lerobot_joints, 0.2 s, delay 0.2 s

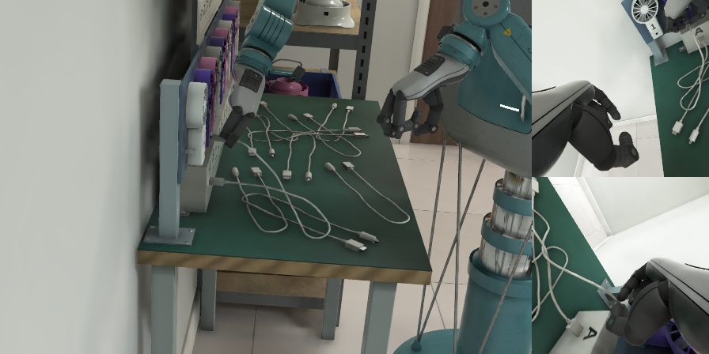R joints 102 29 -121 83 67 -24 8, 627 -128 129, 32 -19 -93, 50 86 0, 0, tips 18 35 106, 19 57 108, 6 43 74. L joints 51 31 -46 132 27 -111 59, 446 138 210, 0 0 -100, -100 0 0, 13, tips 18 -27 106, 17 -67 107, 6 -43 75. Torso joints 291. Base. Camera 1181 1011 605, -45 -80 -39, -88 46 6
{"right_j1.pos": 102.1, "right_j2.pos": 28.6, "right_j3.pos": -121.1, "right_j4.pos": 82.8, "right_j5.pos": 67.3, "right_j6.pos": -23.7, "right_j7.pos": 8.2, "right_grip.pos": 0, "right_thumb_x.pos": 17.8, "right_thumb_y.pos": 35.1, "right_thumb_z.pos": 106.3, "right_index_x.pos": 18.9, "right_index_y.pos": 57.2, "right_index_z.pos": 107.6, "right_middle_x.pos": 6.5, "right_middle_y.pos": 43.3, "right_middle_z.pos": 74.1, "left_j1.pos": 51.0, "left_j2.pos": 31.0, "left_j3.pos": -46.2, "left_j4.pos": 132.4, "left_j5.pos": 27.4, "left_j6.pos": -110.9, "left_j7.pos": 59.4, "left_grip.pos": 14, "left_thumb_x.pos": 17.8, "left_thumb_y.pos": -26.7, "left_thumb_z.pos": 106.1, "left_index_x.pos": 17.4, "left_index_y.pos": -66.8, "left_index_z.pos": 107.4, "left_middle_x.pos": 6.2, "left_middle_y.pos": -43.4, "left_middle_z.pos": 74.5, "t1.pos": 290.5, "forward.pos": 0.0, "left.pos": 0.0, "turn_left.pos": 0.0}

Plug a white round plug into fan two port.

{"right_j1.pos": 102.1, "right_j2.pos": 28.6, "right_j3.pos": -121.1, "right_j4.pos": 82.8, "right_j5.pos": 67.3, "right_j6.pos": -23.7, "right_j7.pos": 8.2, "right_grip.pos": 0, "right_thumb_x.pos": 18.8, "right_thumb_y.pos": 40.1, "right_thumb_z.pos": 103.4, "right_index_x.pos": 19.9, "right_index_y.pos": 50.1, "right_index_z.pos": 104.6, "right_middle_x.pos": 6.5, "right_middle_y.pos": 43.3, "right_middle_z.pos": 71.1, "left_j1.pos": 51.1, "left_j2.pos": 30.9, "left_j3.pos": -46.2, "left_j4.pos": 132.4, "left_j5.pos": 27.4, "left_j6.pos": -110.9, "left_j7.pos": 59.4, "left_grip.pos": 14, "left_thumb_x.pos": 17.4, "left_thumb_y.pos": -27.1, "left_thumb_z.pos": 106.1, "left_index_x.pos": 17.4, "left_index_y.pos": -66.8, "left_index_z.pos": 107.4, "left_middle_x.pos": 6.2, "left_middle_y.pos": -43.7, "left_middle_z.pos": 74.3, "t1.pos": 290.5, "forward.pos": 0.0, "left.pos": 0.0, "turn_left.pos": 0.0}
